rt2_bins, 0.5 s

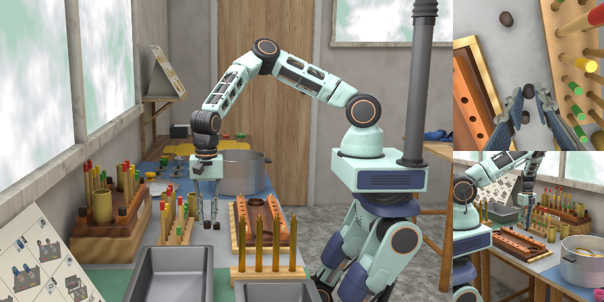R 525 166 67, 0 0 -100, 100 2 0, 21. Base. Camera 490 1442 541, -2 -98 -21, -100 2 0

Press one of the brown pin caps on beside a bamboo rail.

0 56 172 155 128 128 126 231 128 128 128
